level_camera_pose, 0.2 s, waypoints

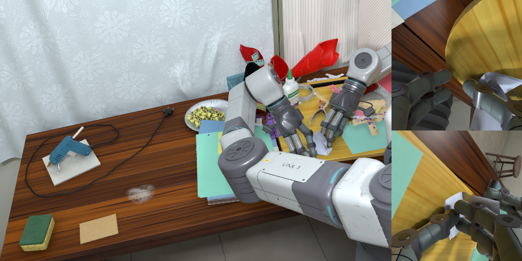R 244 864 971, -53 68 -50, -49 -73 -47, 0, tips 0 -5 145, 12 5 146, -12 5 146. L 189 867 929, 45 81 -38, 49 13 86, 13, tips 0 16 146, 12 -15 146, -12 -15 146. Camera 917, -9 62 78, 99 14 0
R561716493447568450451427453000t500500500i500500500m500500500 L547717482545581462549513586013t500500500i500500500m500500500

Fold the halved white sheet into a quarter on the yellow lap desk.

R560716492447568450451427453000t500502499i500499500m500499500 L547717482545581462549513586014t500501500
